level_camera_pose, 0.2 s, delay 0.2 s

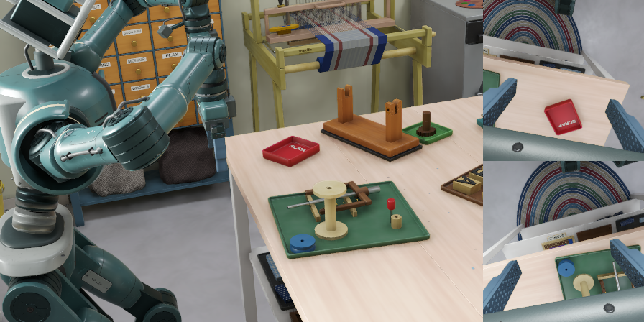R -101 612 1361, 0 100 0, -18 0 98, 110. L -144 583 1757, 0 100 0, -18 0 98, 110. Base. Camera 854, -4 42 91, 100 8 0
R475653590500600500482500598110 L464646689500600500482500598110 B500500500

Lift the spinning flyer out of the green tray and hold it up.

B507502488
